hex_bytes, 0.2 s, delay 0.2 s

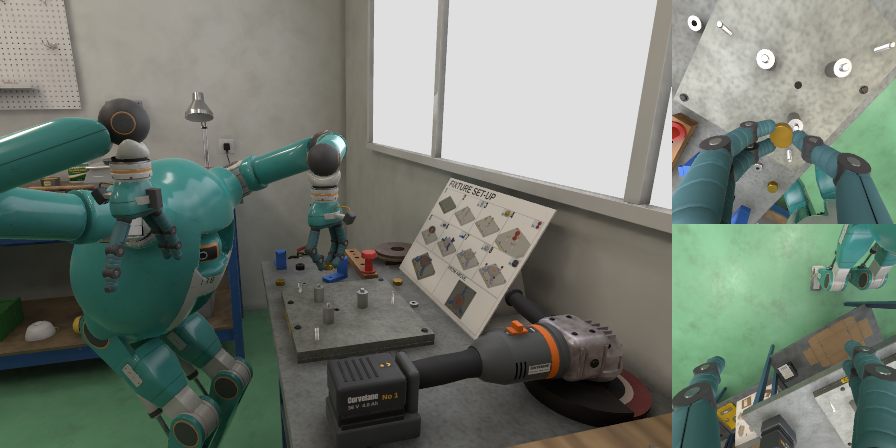R -326 248 667, 0 100 0, 26 0 97, 126, tips 0 -75 146, 12 74 147, -12 74 147. L -26 337 910, 1 100 0, -70 0 -72, 15, tips 0 16 145, 12 -17 146, -12 -16 146. Base. Camera 455, 0 26 97, 100 1 0

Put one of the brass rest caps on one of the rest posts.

8008008008008008000008008008008008008008008008007F7817816800800800FF2800800800800800800800800800800800800
